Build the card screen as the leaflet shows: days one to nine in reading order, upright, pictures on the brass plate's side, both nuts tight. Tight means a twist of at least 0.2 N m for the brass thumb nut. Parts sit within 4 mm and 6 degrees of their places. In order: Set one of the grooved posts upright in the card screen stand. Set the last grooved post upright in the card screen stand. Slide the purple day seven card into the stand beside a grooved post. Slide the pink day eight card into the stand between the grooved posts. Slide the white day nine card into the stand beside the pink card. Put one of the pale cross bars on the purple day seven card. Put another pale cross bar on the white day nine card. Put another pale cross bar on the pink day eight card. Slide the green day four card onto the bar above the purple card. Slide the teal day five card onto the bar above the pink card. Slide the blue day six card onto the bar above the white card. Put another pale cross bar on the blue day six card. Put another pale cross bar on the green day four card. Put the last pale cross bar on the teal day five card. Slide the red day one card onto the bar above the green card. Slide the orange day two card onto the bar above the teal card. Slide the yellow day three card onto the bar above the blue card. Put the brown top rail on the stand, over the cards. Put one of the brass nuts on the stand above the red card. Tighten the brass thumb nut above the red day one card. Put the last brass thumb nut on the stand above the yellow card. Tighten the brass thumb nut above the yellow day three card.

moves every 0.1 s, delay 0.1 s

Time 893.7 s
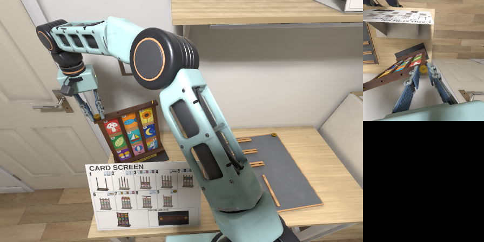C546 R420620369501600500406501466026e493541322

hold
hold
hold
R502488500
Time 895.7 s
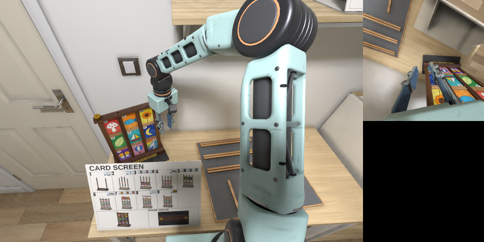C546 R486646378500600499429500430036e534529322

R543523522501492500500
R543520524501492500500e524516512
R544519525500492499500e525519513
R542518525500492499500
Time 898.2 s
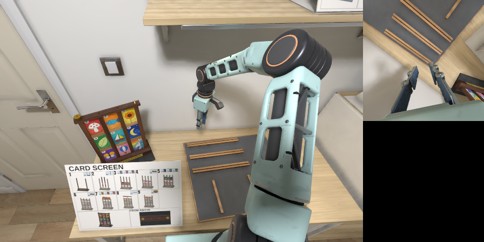C546 R524665400500600499450500413036e555547333

B498464500
B498465500
B498467500
B498470499
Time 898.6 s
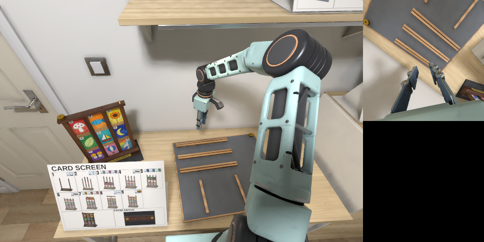C546 R524665400500600499450500413036e553547333

B499474499
B499478500
B499483500
B499488500
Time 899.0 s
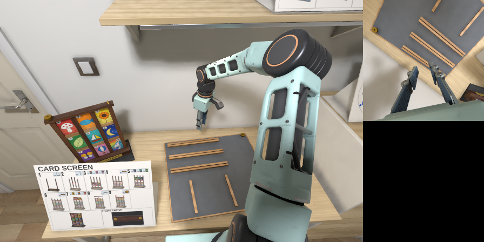C546 R524665400500600499450499413036e554547333

B500493500
hold
hold
hold
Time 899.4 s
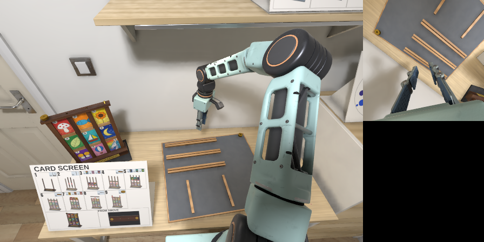C546 R524665400500600499450499413036e555547333

hold
hold
R507510502500503500500
R517520505500507500500
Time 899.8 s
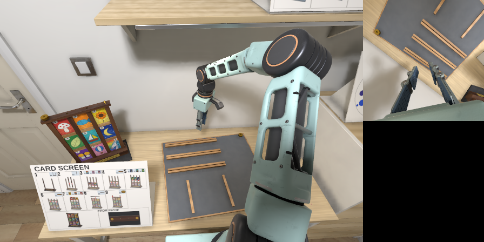C546 R524665400500600500450500414036e555547333

R530525508500510500500
R541524510500512500500
R546523513500513500500
R549523513500514500500
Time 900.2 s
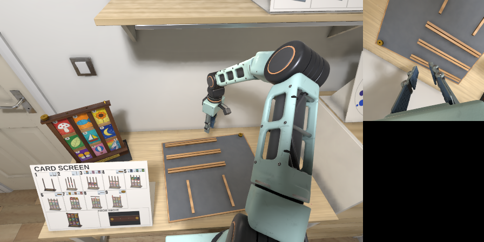C546 R541677405500600499435499424036e561556337

R549521513501514500500
R549519513501513500500
R549518513501513500500e520527502
R549518514501513500500
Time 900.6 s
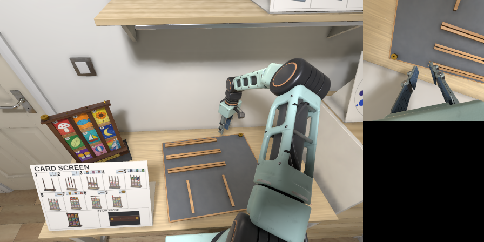C546 R560684410499600499422499437036e567564338

R547517514500513499500
R543516513500512499500
R536513511501510499500
R530511509501508499500
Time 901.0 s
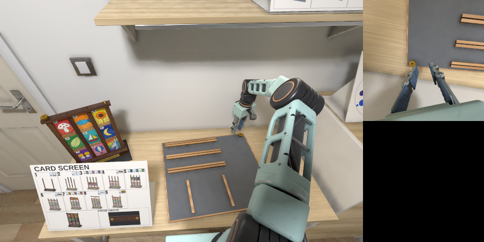C546 R579692415499600499412499453036e573578339

R520507507501506500500
R513505505
R507502502500501499500
R502501501500501499500
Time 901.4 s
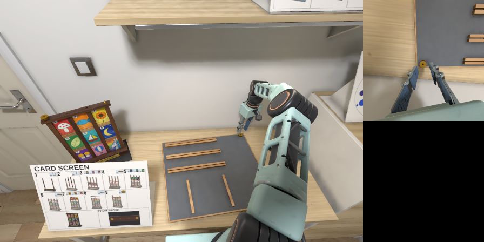C546 R587695418499600499409499459036e574586340

hold
hold
hold
R499509501
R499518501
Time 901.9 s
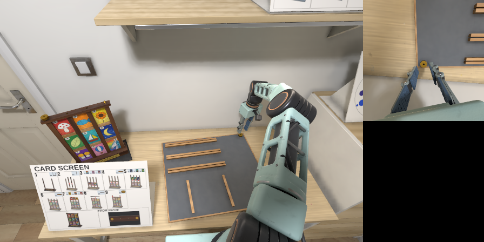C546 R587695418500600499408500460036e573587341

R499523500
R500520501
R499516500
R499511500
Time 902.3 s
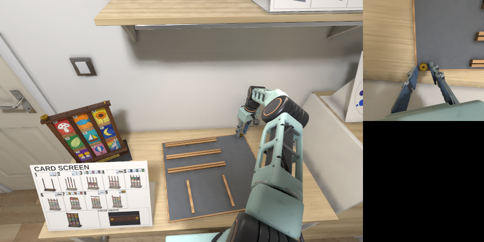C546 R587703419500600499408499460036e572594342

R500505500
hold
hold
R501501500500500500490
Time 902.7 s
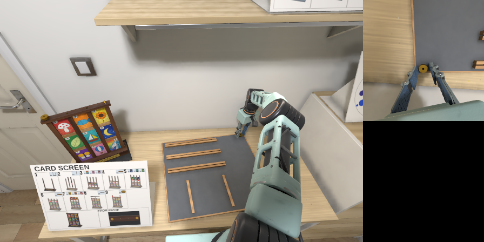C546 R587706419500600500408500460036e572596342

R500501500500500500490
R500501500500500500465
R500501500
hold
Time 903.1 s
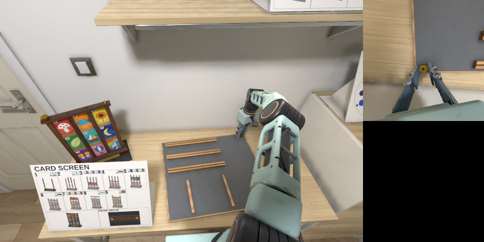C546 R587706419500600499408500460026e572596342

hold
hold
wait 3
R500488500
R499476500500499500500
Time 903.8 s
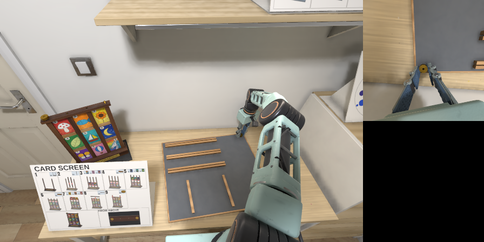C546 R587706418500600499408500460025e572595342

R497471499500493500500
R492474498499487500500
R487477497499484500500
R484480495500482500500
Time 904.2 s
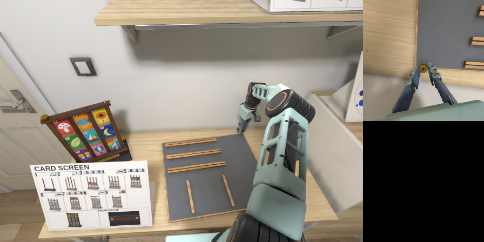C546 R585695418500600500413500451025e573586341

R482483494500482501500e504480495
R481484495499482501500e502484495
R480485495499481500500e500484495
R479486495500482500500e498483496
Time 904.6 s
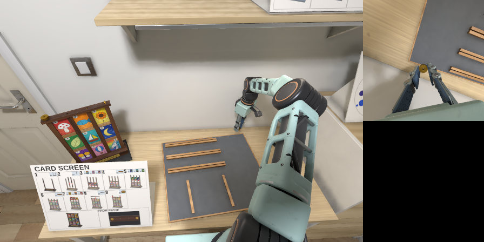C546 R578688416500600499429499429025e574577339

R479487495500482500500e497485498
R478487495499482500500
R477488495499482501500
R476489496500482501500
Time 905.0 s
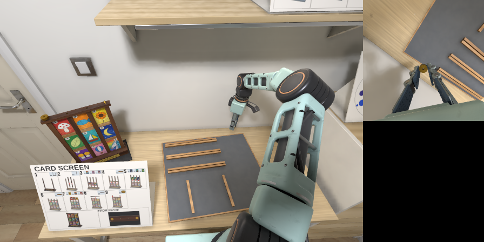C546 R567681413500600499454499411025e572568337

R477490497500482500500
R476490496500482500500
R477490496499482500500
R477490497499482500500
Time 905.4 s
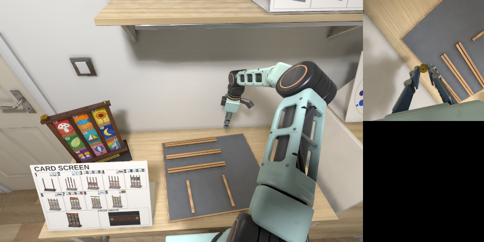C546 R558677412500600499477499403025e570564336

R477491497500482500500
R476491497500482501500
R476490498500482501500
R476491498500482500500
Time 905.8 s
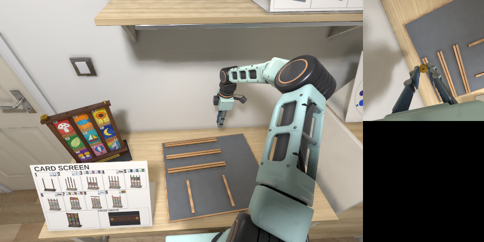C546 R548673410500600499505499400025e568561336

R476491498500482500500
R477491497500482500500e496498501
R477491497500483500500
R480492498500485500500
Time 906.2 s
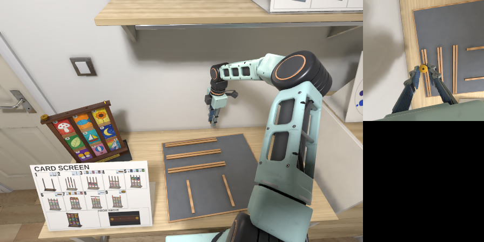C546 R538669409500600499532499405025e565559337

R482493499499487500500
R486495498499489500500
R490497499500492501500
R493497499500495501500
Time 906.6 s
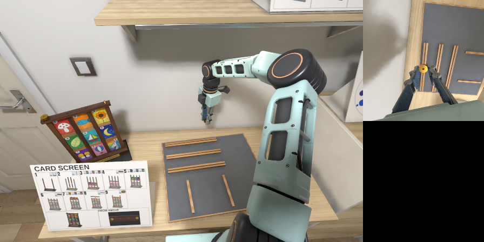C546 R530666409501600498550498414025e562558337

R497499500500498500500
hold
hold
hold
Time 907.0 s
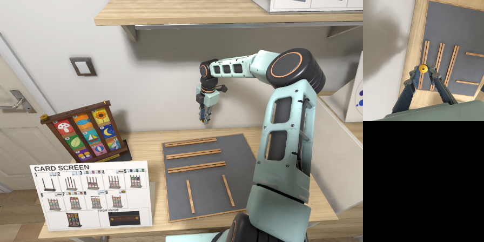C546 R528665409500600499554499416025e562558337

B500501500
B499504500
B498508500
B496512500
B495516499
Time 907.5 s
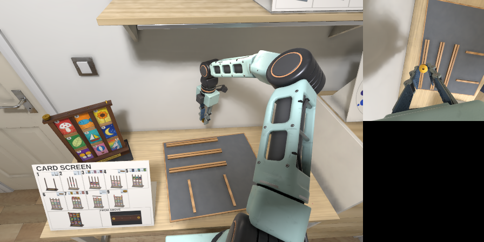C546 R528665409500600499554499416025e563558338

B494520499
B494524499
B493527500
B492529500
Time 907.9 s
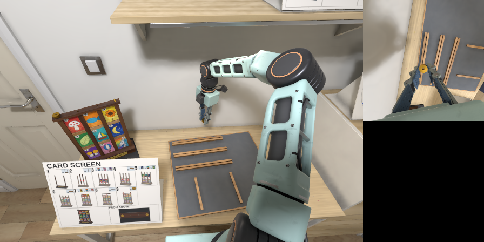C546 R528665409500600499554499416025e563558338

B491531499
B490534499
B489536499
B489537499
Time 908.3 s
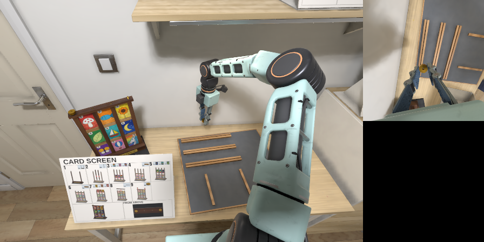C546 R528665409500600499554499416025e562558337

B489538499
B490538499
B490537499
B490537499
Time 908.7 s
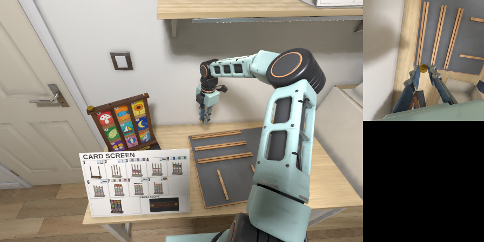C546 R528665409500600499554499416025e564558338

B489537499
B490535499
B490533499
B491530499
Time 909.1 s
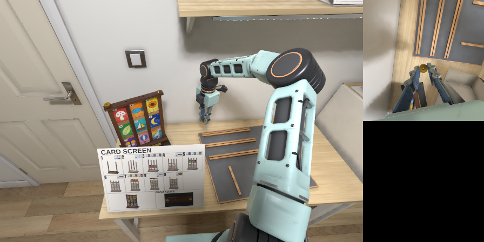C546 R528665409501600499554499416025e564558338

B492528499
B494524499
B494521500
B495517500
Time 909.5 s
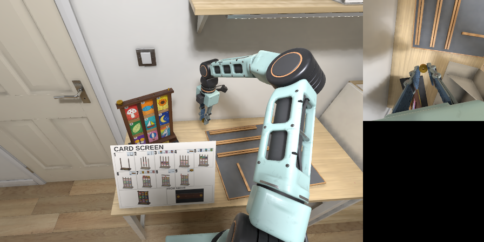C546 R528665408500600499554499416025e562558337

B496513500
B497510499
B498506500
hold
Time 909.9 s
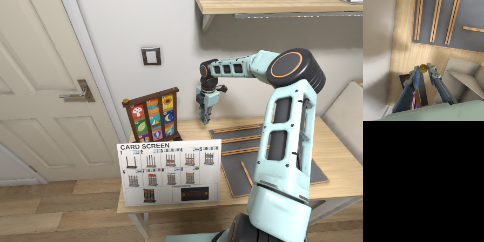C546 R528665409500600499554499416025e562558337

hold
hold
hold
hold
Re496497500
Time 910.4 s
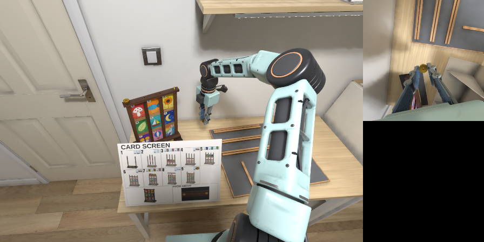C546 R528665409500600499554499416025e562558337

Re488490500
Re480485500
Re476484499
R500500500e476486499
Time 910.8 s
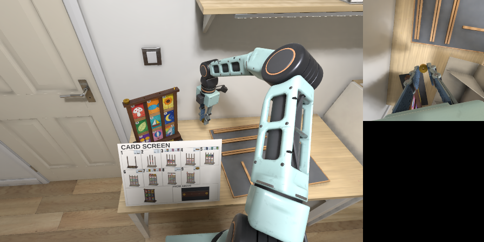C546 R528665409500600499554499416025e557555337

Re476488499
Re476490500
Re476491500
Re475492500
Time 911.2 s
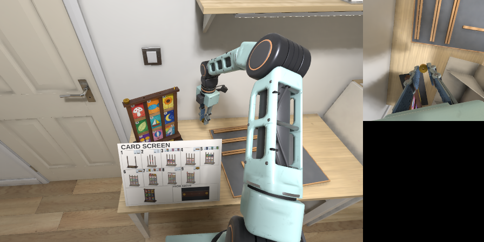C546 R528665409500600499554499416025e547549337

R499499500e480495499
Re490498500
hold
hold
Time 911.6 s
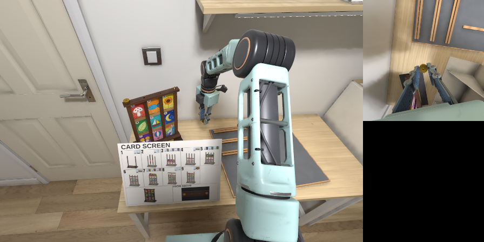C546 R528665409500600499554499416025e540547337

hold
R499499500500499500500
R496490498500495500500
R490481496500491500500
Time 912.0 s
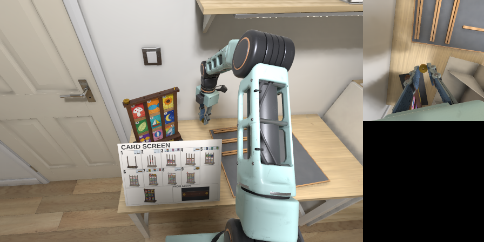C546 R528665409500600499554499416025e539547337

R480473494500487500500
R472470492500483500500
R468469490499482500500
R466470490499481500500
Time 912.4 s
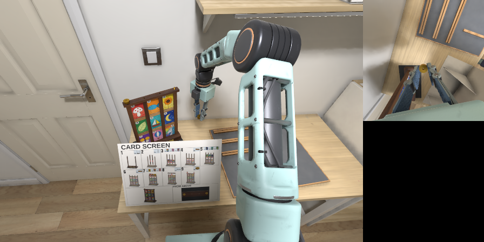C546 R518653405500600499572499431025e536539331

R466471491500482500500
R465470492500481500500
R468468493500482500500
R470467496500482500500
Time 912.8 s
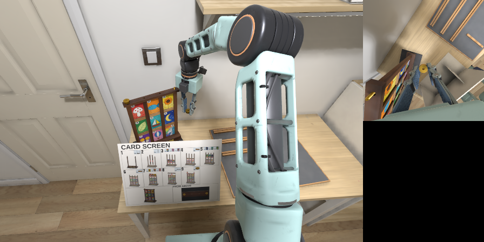C546 R505641402501600499587499450025e533535328

R474464501499481500500
R478462507499482500500
R483464513499483501500
R488468518500484501500
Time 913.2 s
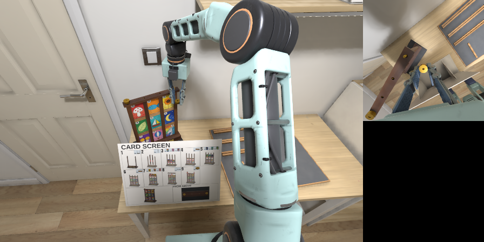C546 R494626402501600499597499476025e529533326

R493476521500486500500
R495484521500489500500
R497491517500493500500
R499495511501495500500
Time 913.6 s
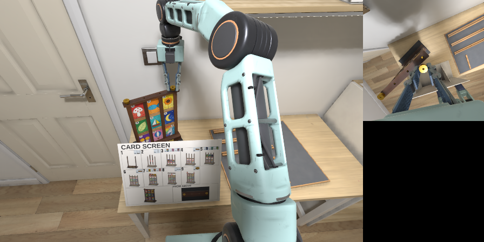C546 R490614411501600499600499497025e526540332

R500497505
R500499502
hold
hold
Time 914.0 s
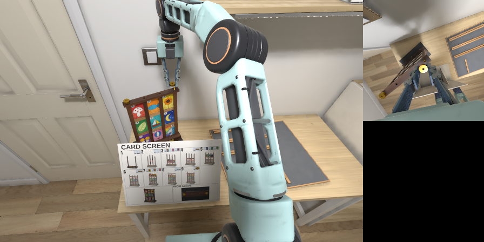C546 R489613414501600500600499502025e524542333

hold
hold
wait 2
Re492498497
Re488497496
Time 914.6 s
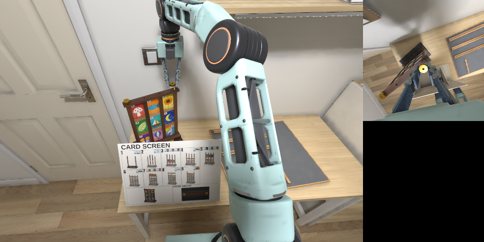C546 R489613414500600499600500502025e524542333

Re489497496
hold
hold
hold
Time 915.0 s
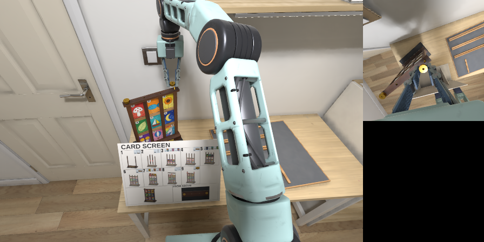C546 R489613414501600500600499502025e520541332

R503503505
R506506509
R506507508
R503507504
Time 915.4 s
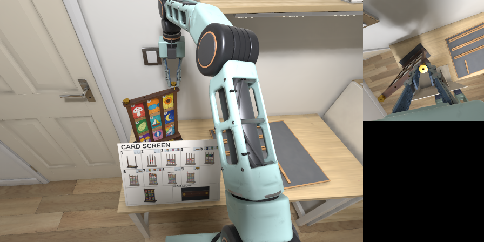C546 R491614416501600499600500502025e520543333

R501505501
R500504500
R500503500
R500503500
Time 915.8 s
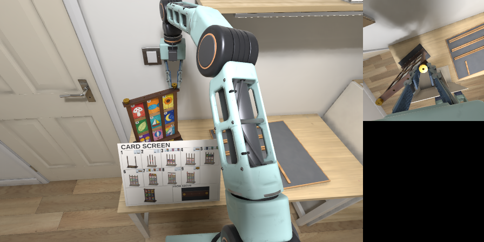C546 R491617417501600500600499502025e521544334

R500502500
R500501500
hold
R500500500
hold
R500502500500503500500
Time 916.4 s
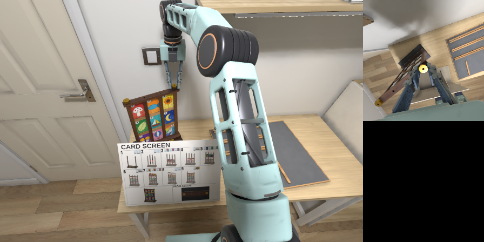C546 R491618417501600500600499502025e521544334

R500503500500509500500
R500502500500524500500
R500500500500539501500
R500499500500546500500
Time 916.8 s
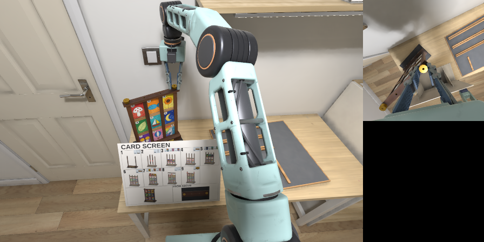C546 R491619417500600499599499484025e520544334

R500499500500546500500
R501499500500547500500
R501499500500547500500
R501499500500547500500
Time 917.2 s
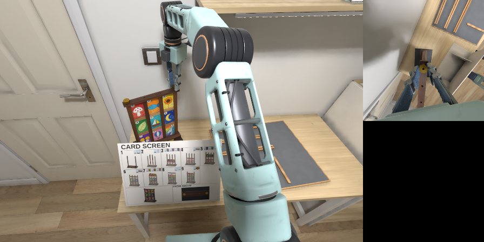C546 R491619417500600499565500424025e518543333

R501499500500547500500
R500500499500548500500
R500500499499547500500
R500500499499547500500
